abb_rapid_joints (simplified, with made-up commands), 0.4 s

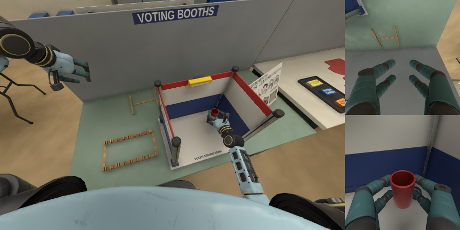R joints -13 11 -3 99 36 -16 65, 543 -223 137, 92 20 -33, 20 -98 -5, 37, tips 19 -26 130, 19 27 131, -19 28 131, -19 -27 131. L joints 72 88 -55 118 78 -81 -46, 486 399 432, 52 8 -85, -23 97 -5, 28, tips 18 22 131, 19 -22 132, -19 -22 131, -19 22 131. Torso joints 761. Base. Camera 123 6 729, 56 4 -83, 7 -100 0
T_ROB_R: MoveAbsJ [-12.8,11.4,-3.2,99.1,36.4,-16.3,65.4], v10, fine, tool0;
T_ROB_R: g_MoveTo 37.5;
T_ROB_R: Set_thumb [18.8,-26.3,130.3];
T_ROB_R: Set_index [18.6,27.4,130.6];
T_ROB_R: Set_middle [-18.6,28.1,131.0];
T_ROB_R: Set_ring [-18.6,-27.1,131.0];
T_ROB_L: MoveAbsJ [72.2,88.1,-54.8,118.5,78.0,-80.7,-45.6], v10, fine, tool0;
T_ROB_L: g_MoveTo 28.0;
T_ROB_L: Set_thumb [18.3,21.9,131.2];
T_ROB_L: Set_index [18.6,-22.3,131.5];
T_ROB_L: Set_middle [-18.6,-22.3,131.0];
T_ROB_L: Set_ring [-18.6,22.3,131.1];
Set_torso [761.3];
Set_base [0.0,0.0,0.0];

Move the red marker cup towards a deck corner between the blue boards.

T_ROB_R: MoveAbsJ [-0.4,-1.4,3.2,76.1,25.0,0.0,63.8], v300, fine, tool0;
T_ROB_R: g_MoveTo 22.6;
T_ROB_R: Set_thumb [18.8,-14.2,126.9];
T_ROB_R: Set_index [18.6,7.4,124.5];
T_ROB_R: Set_middle [-18.6,5.3,124.0];
T_ROB_R: Set_ring [-18.6,-6.5,124.6];
T_ROB_L: MoveAbsJ [72.2,88.0,-54.8,118.6,78.0,-80.7,-45.5], v10, fine, tool0;
T_ROB_L: Set_thumb [18.4,22.7,131.3];
T_ROB_L: Set_index [18.6,-22.3,131.6];
T_ROB_L: Set_middle [-18.6,-22.2,131.0];
T_ROB_L: Set_ring [-18.6,22.7,131.1];
Set_base [-0.1,-0.1,0.0];
